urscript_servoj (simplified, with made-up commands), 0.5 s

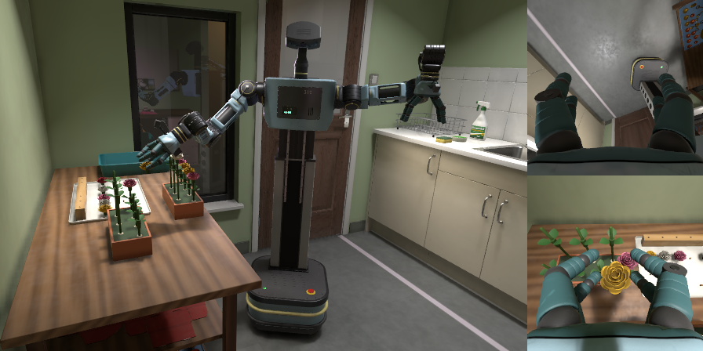R joints 31 36 -11 87 -11 -86 150, 593 -529 249, 41 -72 -56, -87 -50 0, 40, tips 19 -29 130, 19 28 130, -19 30 131, -19 -29 131. L joints 126 79 -99 94 -81 116 -73, 406 450 418, 0 0 -100, 0 -100 0, 112, tips 19 66 131, 19 -66 131, -19 -66 131, -19 66 131. Torso joints 750. Base. Camera 1769 -18 578, -95 -7 -29, -9 100 3
right: servoj([0.5430, 0.6290, -0.1965, 1.5208, -0.1835, -1.4936, 2.6130])
right: rq_move(164)
right: set_thumb([0.019, -0.029, 0.130])
right: set_index([0.019, 0.028, 0.130])
right: set_middle([-0.019, 0.030, 0.131])
right: set_ring([-0.019, -0.029, 0.131])
left: servoj([2.2050, 1.3847, -1.7280, 1.6469, -1.4116, 2.0256, -1.2812])
left: rq_move(0)
left: set_thumb([0.019, 0.066, 0.131])
left: set_index([0.019, -0.066, 0.131])
left: set_middle([-0.019, -0.066, 0.131])
left: set_ring([-0.019, 0.066, 0.131])
set_torso([0.750])
set_base([0.000, 0.000, 0.0000])

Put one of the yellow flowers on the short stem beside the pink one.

right: servoj([0.5665, 0.5826, -0.2241, 1.3615, -0.2277, -1.3596, 2.6598])
right: set_index([0.019, 0.027, 0.130])
right: set_middle([-0.019, 0.027, 0.130])
right: set_ring([-0.019, -0.027, 0.130])
left: servoj([2.2055, 1.3858, -1.7278, 1.6479, -1.4114, 2.0261, -1.2812])
set_base([0.000, 0.000, -0.0002])
